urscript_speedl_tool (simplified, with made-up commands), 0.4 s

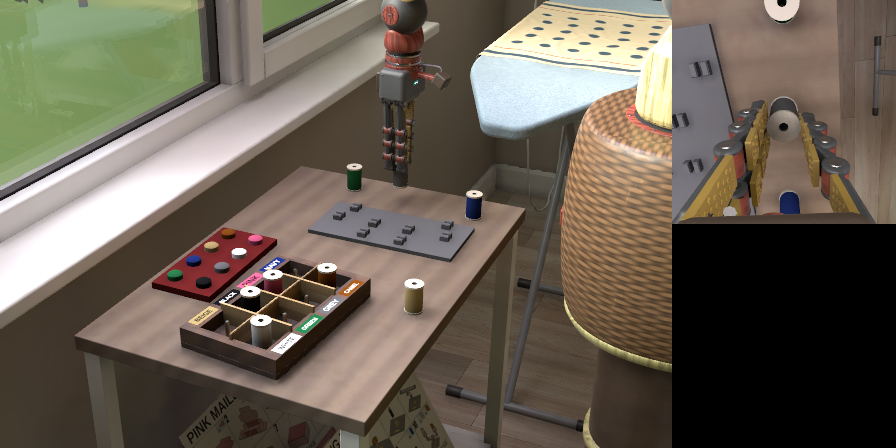R 117 712 1726, 0 100 0, 51 0 86, 27. Camera 1541, 0 44 90, 100 1 0

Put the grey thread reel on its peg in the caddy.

speedl(in_tool([-0.035, -0.200, -0.088, 0.00, 0.00, 0.00]), a=5)
rq_move(216)
